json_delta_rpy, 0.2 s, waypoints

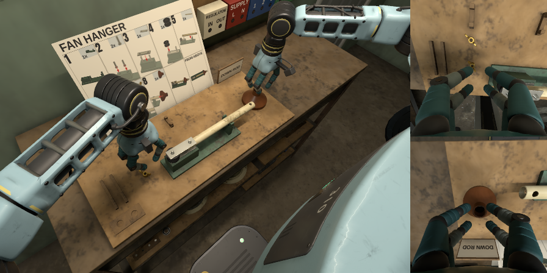R 448 -335 96, 0 -1 -100, 3 100 -1, 25, tips 19 -21 131, 19 21 131, -19 21 131, -19 -21 131. L 448 102 105, 0 0 -100, 5 -100 0, 19, tips 19 18 131, 19 -17 131, -19 -18 131, -19 17 131. Base. Camera 161 178 625, 39 -38 -84, -64 -76 5

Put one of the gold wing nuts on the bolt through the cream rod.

{"right": {"position": {"x": 0.1, "y": -0.3, "z": -0.2}, "grip": 0.23, "thumb": {"thumb_x": 0.0, "thumb_y": -0.2, "thumb_z": 0.1}, "index": {"index_x": 0.0, "index_y": 0.0, "index_z": 0.2}, "middle": {"middle_x": 0.0, "middle_y": 0.4, "middle_z": 0.3}, "ring": {"ring_x": 0.0, "ring_y": -0.3, "ring_z": 0.1}}, "left": {"position": {"x": 4.4, "y": 15.1, "z": -34.5}, "rotation": {"roll": 0.1, "pitch": 0.0, "yaw": 30.0}, "grip": 0.18, "thumb": {"thumb_x": 0.0, "thumb_y": 0.3, "thumb_z": 0.1}, "index": {"index_x": 0.0, "index_y": -0.6, "index_z": 0.3}, "middle": {"middle_x": 0.0, "middle_y": -1.0, "middle_z": 0.3}, "ring": {"ring_x": 0.0, "ring_y": 0.3, "ring_z": 0.4}}, "base": {"forward": -0.1, "left": 0.1, "turn_left": 0.0}}
